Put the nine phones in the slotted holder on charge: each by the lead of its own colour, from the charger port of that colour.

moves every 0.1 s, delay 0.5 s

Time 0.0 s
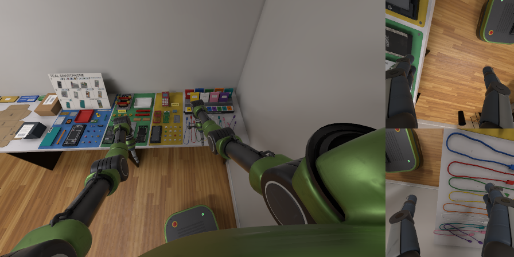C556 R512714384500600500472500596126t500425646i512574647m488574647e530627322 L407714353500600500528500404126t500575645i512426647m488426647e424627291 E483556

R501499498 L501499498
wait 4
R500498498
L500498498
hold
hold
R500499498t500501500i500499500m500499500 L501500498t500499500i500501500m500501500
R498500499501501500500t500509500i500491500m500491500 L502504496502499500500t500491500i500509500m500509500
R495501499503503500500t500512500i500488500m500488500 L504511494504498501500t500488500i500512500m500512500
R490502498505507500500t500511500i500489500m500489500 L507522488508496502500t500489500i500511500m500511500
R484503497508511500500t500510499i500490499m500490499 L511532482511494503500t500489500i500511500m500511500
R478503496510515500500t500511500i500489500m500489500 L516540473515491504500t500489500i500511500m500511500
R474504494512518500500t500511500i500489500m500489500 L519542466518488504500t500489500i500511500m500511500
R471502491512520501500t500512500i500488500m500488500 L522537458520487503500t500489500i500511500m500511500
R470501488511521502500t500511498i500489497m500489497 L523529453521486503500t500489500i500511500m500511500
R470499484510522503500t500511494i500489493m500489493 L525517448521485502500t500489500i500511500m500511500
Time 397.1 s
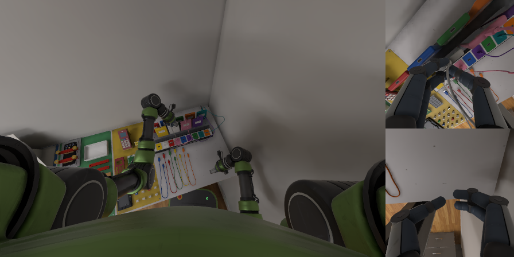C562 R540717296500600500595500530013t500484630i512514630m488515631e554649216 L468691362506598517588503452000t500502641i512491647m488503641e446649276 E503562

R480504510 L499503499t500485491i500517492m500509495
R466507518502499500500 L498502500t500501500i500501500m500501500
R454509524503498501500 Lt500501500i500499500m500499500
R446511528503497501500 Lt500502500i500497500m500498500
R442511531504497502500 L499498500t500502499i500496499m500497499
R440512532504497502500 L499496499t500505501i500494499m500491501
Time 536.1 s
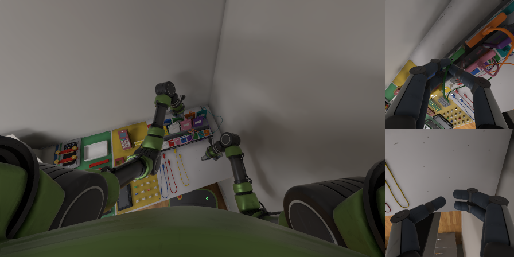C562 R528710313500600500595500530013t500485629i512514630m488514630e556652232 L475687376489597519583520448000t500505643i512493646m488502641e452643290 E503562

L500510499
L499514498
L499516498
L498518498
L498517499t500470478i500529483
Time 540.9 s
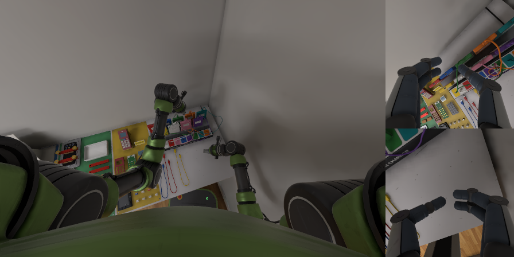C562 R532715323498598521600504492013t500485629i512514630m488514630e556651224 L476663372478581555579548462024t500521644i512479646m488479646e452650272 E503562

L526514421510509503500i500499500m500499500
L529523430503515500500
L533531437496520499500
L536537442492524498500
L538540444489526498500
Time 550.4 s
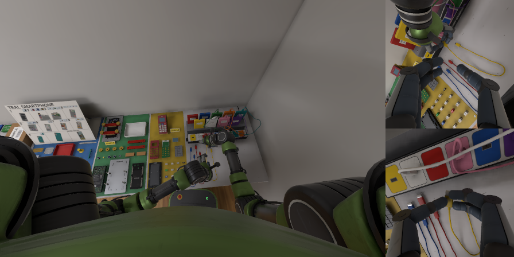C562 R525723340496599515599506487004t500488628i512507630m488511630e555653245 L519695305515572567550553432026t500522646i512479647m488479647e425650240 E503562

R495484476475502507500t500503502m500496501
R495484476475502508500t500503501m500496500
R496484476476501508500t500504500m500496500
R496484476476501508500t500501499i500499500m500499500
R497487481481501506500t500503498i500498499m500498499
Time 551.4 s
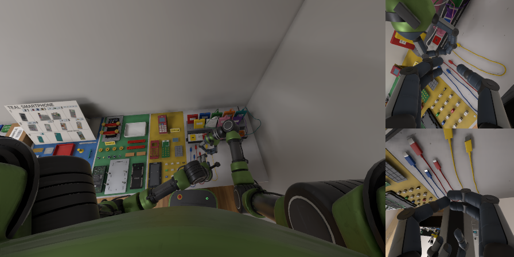C562 R521710321477587456596514477000t500493629i512504630m488506630e554652256 L519695305515572567550553432026t500522646i512479647m488479647e425650240 E503562

R500501500502499499500t500499500i500501500m500501500
R501502502504499499500t500496500i500505500m500504501
R502506505508497497500t500493500i500510500m500508501
R503510508513495495500t500492501i500510501m500508501
R503514511517493493500i500508500
R504517513520492492500i500504500
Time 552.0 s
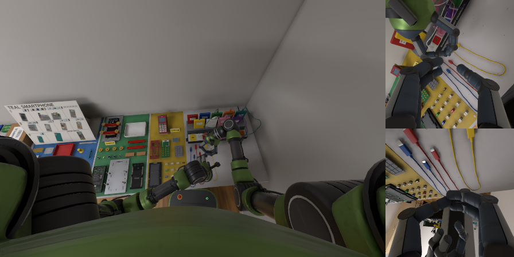C562 R521710320475584452596514476000t500493629i512503630m488505630e554652257 L519695305515572567550553432026t500522646i512479647m488479647e425650240 E503562

R504518515522491492500
R505518515523491492500
R505519515523491492500
R505520515522491492500
R504523515519492493500
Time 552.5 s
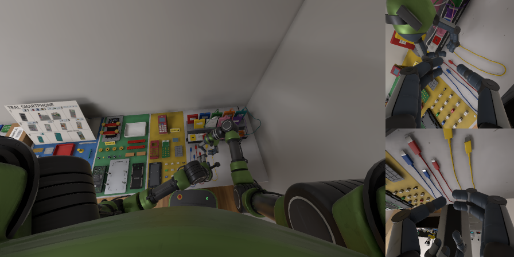C562 R522714323484592465598511484012t500485630i512514630m488514631e554652255 L519695305515572567550553432026t500522646i512479647m488479647e425650240 E503562

R504527513514494495500
R504527511509496497500
R503524508505498498500
R502517505
hold
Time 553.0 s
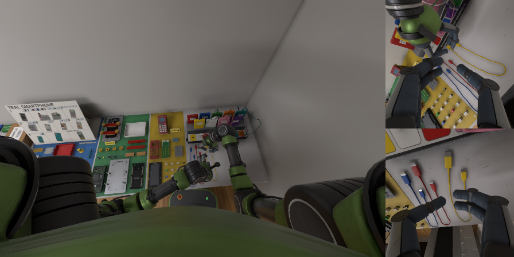C562 R524722330497600492600503498012t500485630i512514630m488514631e554653250 L519695305515572567550553432026t500522646i512479647m488479647e425650240 E503562

hold
hold
R500500499
hold
hold
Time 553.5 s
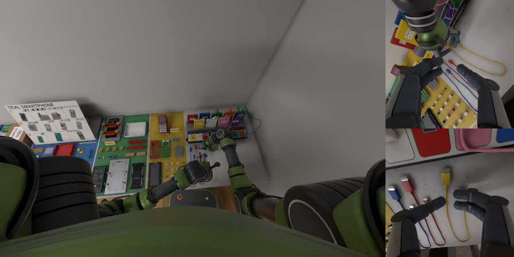C562 R526730334500600500600500502012t500485630i512514630m488514631e554652251 L519696305515572567550553432026t500522646i512479647m488479647e425650240 E503562

R499500503501501500500 L499501498504501500500
R497501507501502500500 L498502495508502500500
R496502514501503500500 L496504492515504499500
R495502518501504500500 L494506490520505499500
R496503521 L493506490520505499500
R498504521 L495505491517504499500
R500506516500501500500 L497502494511503499500
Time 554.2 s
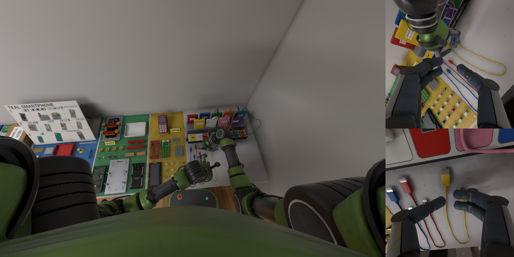C562 R526731334500600500600500501012t500485630i512514630m488514631e554652252 L518696305515571568550554432026t500522646i512479647m488479647e424650240 E503562

R501507512
R501507506
R501505503t500505500i500496500m500496500
Ri500495500m500495500
Rt500505500m500495500
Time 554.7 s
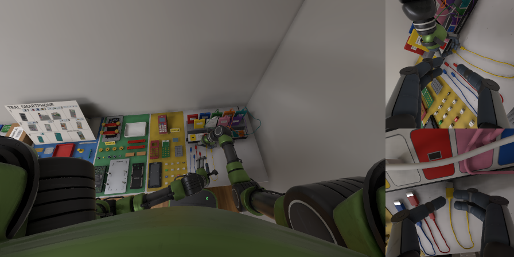C562 R525732342500600501600500498012t500485630i512514630m488514631e553651260 L517697302520554582547568444026t500522646i512479647m488479647e415648241 E503562

Rt500501500i500499500m500499500
Rt500503498i500499499m500498499
Rt500504497i500498498m500497498
hold
R500499499i500497498
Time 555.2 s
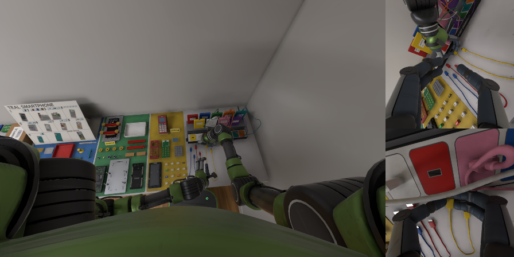C562 R525734344500600501600500497007t500487630i512512631m488512631e553651262 L516697302521551583547570445026t500522646i512479647m488479647e414647241 E503562

R500496499i500498499
R500491497
R500484495
R500477491499500501500
R500472487497501501500
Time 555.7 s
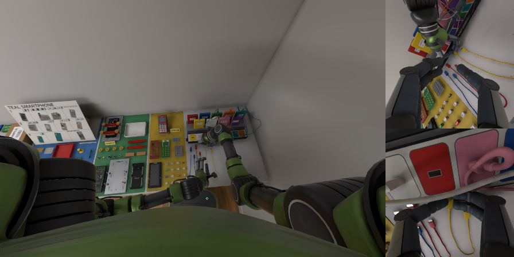C562 R525734344500600501600500497005t500489628i512510630m488512631e553651262 L516697302521551583547569445026t500522646i512479647m488479647e414647241 E503562

R499470481492502503500
R497471476486503505500
R496473473482504506500
R495475472478505507500
R494476471477505508500
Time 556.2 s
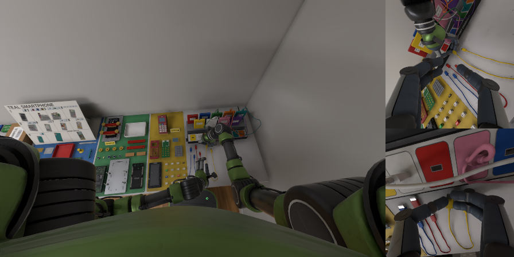C562 R525729342500600500600500497004t500489629i512509629m488512631e553651259 L516697302521551583547569445026t500522646i512479647m488479647e414647241 E503562

R494477470476505508500
R494477469476505509500
R494477469476505508500
R494478470476505508500
R494480472478505508500
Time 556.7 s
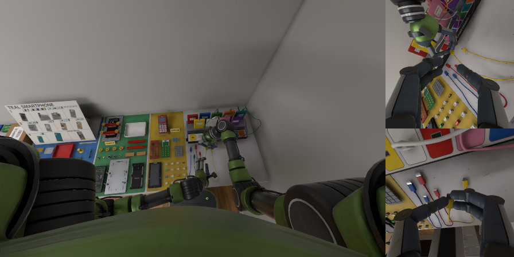C562 R523718332491597478599507491004t500489629i512509629m488512631e554652258 L516697302521551583547569445026t500522646i512479647m488479647e414647241 E503562

R495483476481504507500
R497487482486503505500
R498492488491502503500
hold
hold
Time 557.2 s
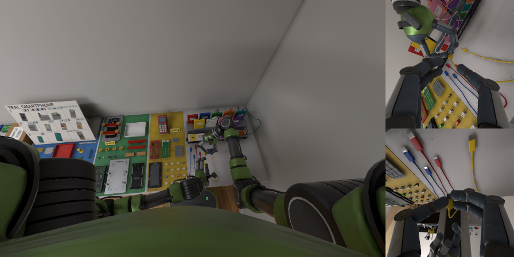C562 R520710320479584451597514481004t500489629i512509629m488512631e554651259 L516697302521551583547570445026t500522646i512479647m488479647e414647241 E503562

hold
hold
L503504504504500499500
L505508508509500497500
L506513513512500496500
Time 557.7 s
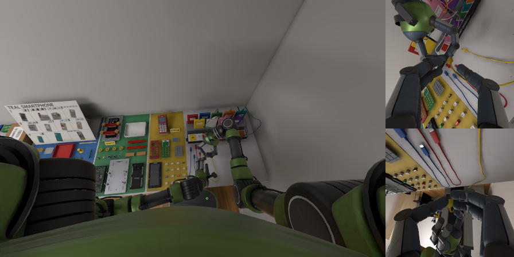C562 R519706316473576441596515476004t500489629i512509629m488512631e554651259 L516697302521551583547569445026t500522646i512479647m488479647e414647241 E503562

L505514514514500496500
L503514514514500496500
L500513512514500496500
L498511509
L496509506506500498500
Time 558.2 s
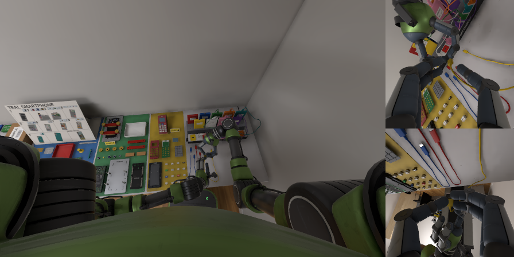C562 R519706315473576441596515476004t500489629i512509629m488512631e554651259 L518699304522545587548572450026t500522646i512479647m488479647e415648242 E503562

L495506503
L495505501
hold
hold
hold
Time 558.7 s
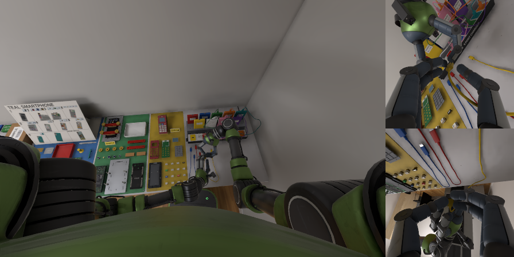C562 R519706315473576441596515476004t500489629i512509629m488512631e554651259 L518704309523530592552576462026t500522646i512479647m488479647e416648242 E503562

L499500499t500495500i500504500m500504500
Lt500494500i500505500m500505500
Li500505500
Lt500494500i500505500m500505500
Lt500494500i500505500m500505500
Lt500494500i500505500m500505500
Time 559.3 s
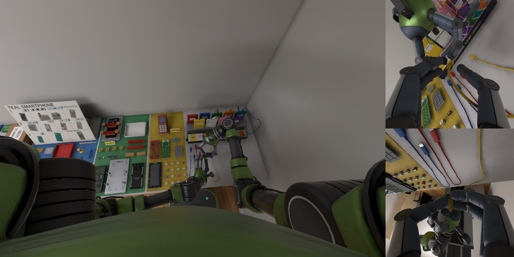C562 R519706315473576441596515476004t500489629i512509629m488512631e554651259 L517705310523530593552577463025t500522646i512480647m488480647e416648241 E503562

Lt500494500i500505500m500505500
Lt500494500i500506500m500505500
Lt500494500i500506500m500505500
Lt500500499i500501499m500505500
Lm500505500
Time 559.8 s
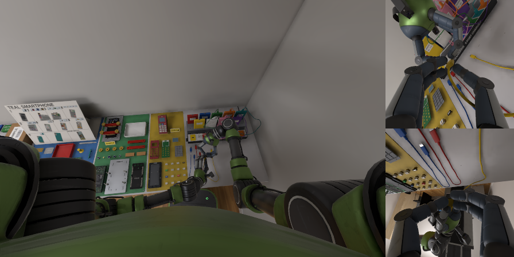C562 R519706316473576441596515476004t500489629i512509629m488512631e554651259 L516705310523530593552577463008t500512646i512487647m488487647e416648241 E503562

Li500500499m500505500
Lm500506500
Lt500493497i500505498m500505498
Lt500479489i500517492m500515491
Lt500467478i500527485m500523484
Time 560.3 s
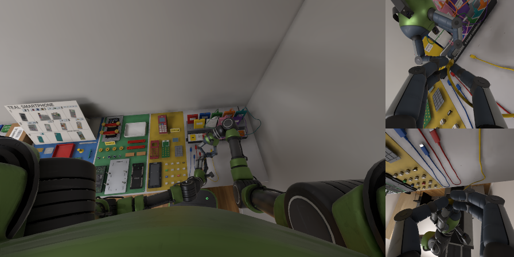C562 R519706316473576441596515476004t500489629i512509629m488512631e554651259 L516705310523530593552577463001t500510646i512489647m488494647e416648241 E503562

Lt500466474i500530482m500525482
Rm500496498 Lt500468476m500523484
Lm500521486
Lt500470478
hold
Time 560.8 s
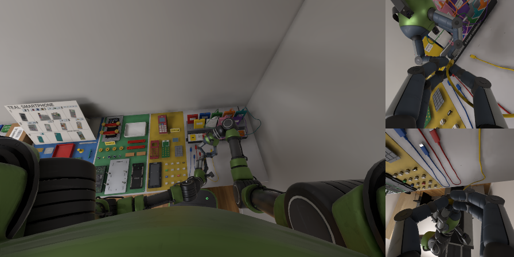C562 R519706315473576441596515476004t500489629i512509629m488512631e554651259 L516705310523530593552577463000t500506643i512490646m488501644e416648241 E503562

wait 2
Rt500502499m500497499
Rt500501500m500499500
Rt500499500i500501500m500501500
Rt500498500i500502500m500503500
Rt500496500i500504500m500504500
Rt500495500i500505500m500505500
Rt500494501i500505501
Ri500504501
R500499500i500503501
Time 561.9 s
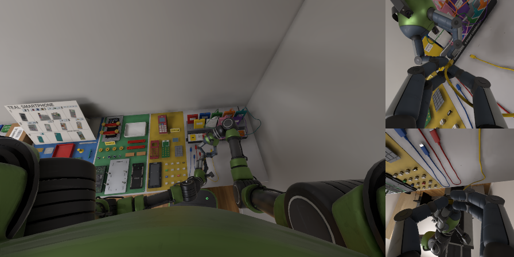C562 R519706316473576441596515476005t500489629i512510629m488512631e554651259 L516705310523530593552577462000t500504642i512490646m488505642e416648241 E503562

R502498503
R503497507
hold
R502498504
hold
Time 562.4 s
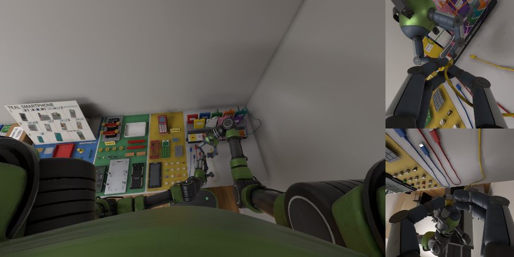C562 R519706315473576441596515476017t500482629i512515630m488517631e554651259 L516705310523530593552577463000t500504642i512490646m488505642e416648241 E503562

hold
hold
R502498503t500501500m500499500
R504497507501500500500t500503499i500499500m500498499
R506498512503498499500t500503500i500498501m500497500
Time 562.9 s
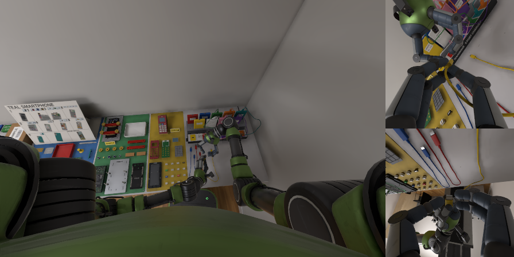C562 R520706317473576441596515476018t500482630i512517630m488517631e554651261 L516705310523530593552577463000t500504642i512490646m488506642e416648241 E503562

R508499515506496499500t500502499i500499500m500498499
R509503515511492498500t500501500i500498500m500499500
R509507514515489498500i500499500
R508511511518487497500
R508513510519486497500
R508514509520486497500
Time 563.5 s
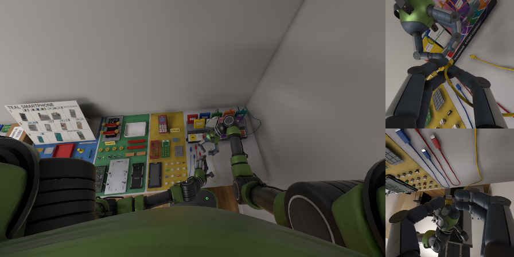C562 R521705320474577442596515477014t500484629i512516631m488515631e554651264 L516705310523530593552577463000t500504642i512490646m488506642e416648241 E503562

R508514508520486497500
R507514508521486496500
R507514508521485496500
R508515508521485496500
R508515508520485497500
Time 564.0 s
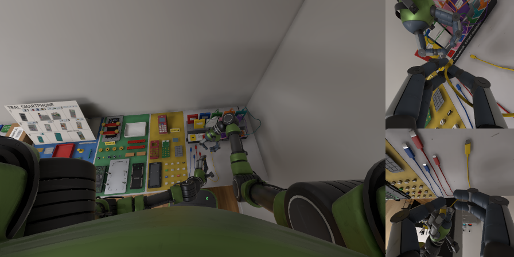C562 R525709326484588456599515495013t500485629i512515631m488515631e554651264 L516705310523530593552577463000t500504642i512490646m488506642e416648241 E503562

R508516508519486497500
R508518508518487497500
R508522509514490498500
R508525508510493498500
R507524507506496499500
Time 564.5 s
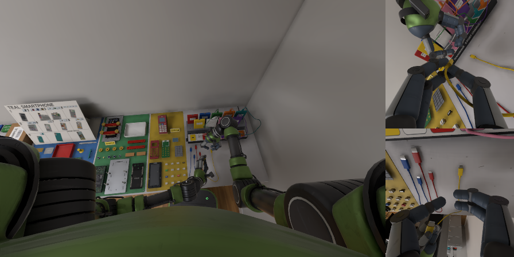C562 R528715330495598479598508517013t500485629i512515631m488515631e554652258 L516705310523530593552577463000t500504642i512490646m488506642e416648241 E503562

R505519505
R503512503
hold
hold
R500500499
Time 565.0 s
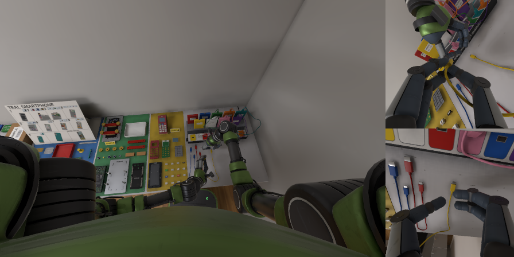C562 R531723334500600498595501532013t500485629i512515631m488515631e554652256 L516705310523530593552577463000t500504642i512490646m488506642e416648241 E503562

hold
hold
R500505499
R500510499500499500500
R499517499
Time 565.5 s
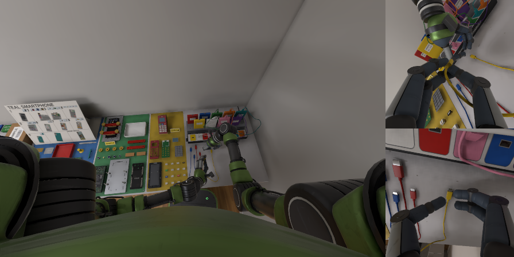C562 R532727335500600500594500534013t500485629i512515631m488515631e554652257 L516705310523530593552577463000t500504642i512490646m488506642e416648241 E503562

R499520499
R499518499501499500500
R500513499
R500507499
hold
R500501499
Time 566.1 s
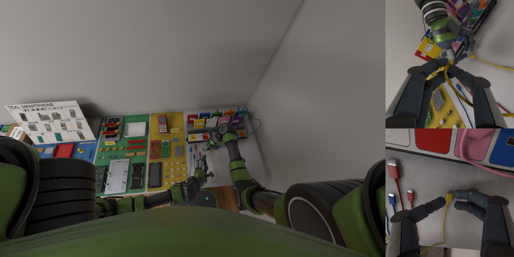C562 R532731335500600500594500534013t500485629i512515631m488515631e554652258 L516705310523530593552577463000t500504642i512490646m488506642e416648241 E503562

Rt500504500i500496500m500496500
Ri500495500m500495500
Rt500504500i500495500m500495500
Rt500505500i500495500m500495500
Ri500495500m500495500
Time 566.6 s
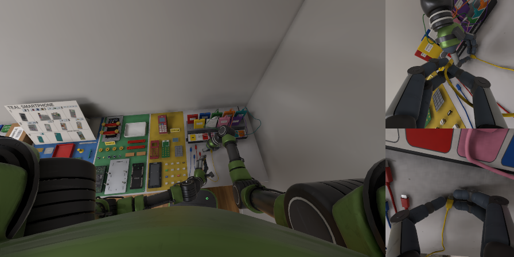C562 R532735335500600501594499535013t500485629i512515631m488515631e554651259 L516705310523530593552577463000t500504642i512490646m488506642e416648241 E503562

Rt500499500i500495500m500500499
Rt500501499i500500499m500498498
Rt500502498i500500498m500496497
hold
R500498499t500503499i500499499
R500496499 L500499499
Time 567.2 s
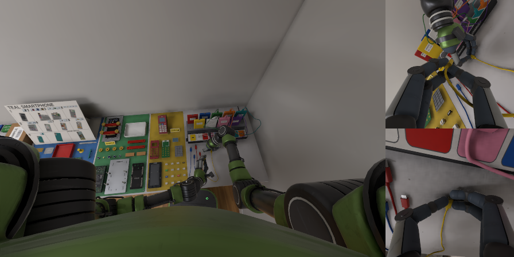C562 R532735335500600501594499535002t500490629i512507631m488510632e554651259 L516705310523530593552577463000t500504642i512490646m488506642e416648241 E503562

R500492498 L499499502498499500500
R500487497 L497498507494498500500
R500482493 L493496514489495501500
R501477489 L491493521484492501500
R501477482 L489492526480491502500
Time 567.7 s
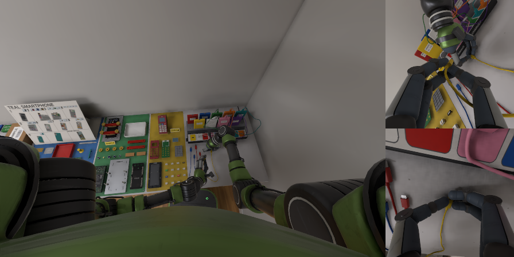C562 R532735335500600501594499535001t500490629i512506629m488511631e554652259 L516705310523530593552577463000t500504642i512490646m488506642e416648241 E503562

R502480476 L488491529478490501500
R502487476 L487492530477490501500
R502493479 L487491531477489501500
R501497486 L487491532476489502500
L487491532476489502500
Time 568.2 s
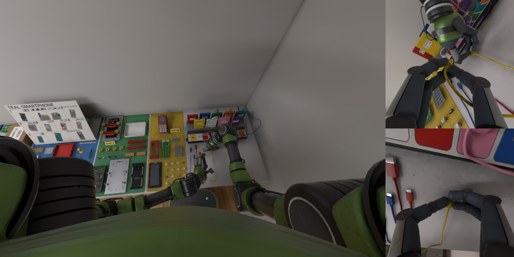C562 R532729333500600501594499535000t500491629i512506629m488510631e554652254 L514704315518541590554572457000t500504642i512490646m488506642e419648238 E503562

L487491532476489502500
L486492532477489502500
L486492532477489502500
L485492533477489502500
L485494533476489502500
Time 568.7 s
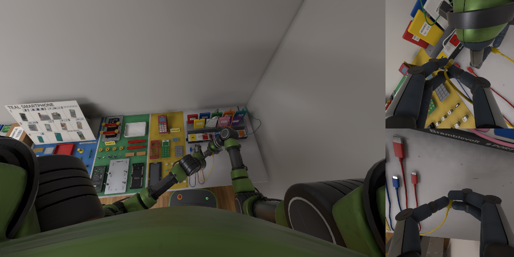C562 R533725326500600501594499535000t500491629i512506629m488510631e555653247 L509702327505566575559558444000t500504642i512490646m488506642e432651239 E503562

L486497534476490501500
L487508534477492501500
L488519534478494500500
L491528528482497500500
L493532521487498500500
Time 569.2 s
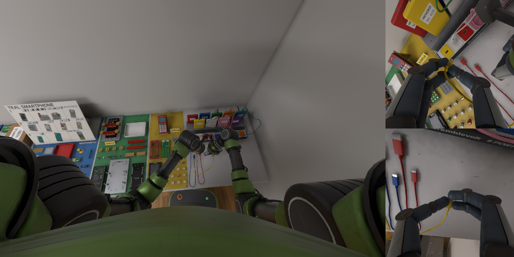C562 R532725325500600501594499535000t500491629i512506629m488510631e555653246 L503700338494586550567541438000t500504642i512490646m488506642e447653253 E503562

L496528512
L498521505497500500500
L499512501
hold
hold
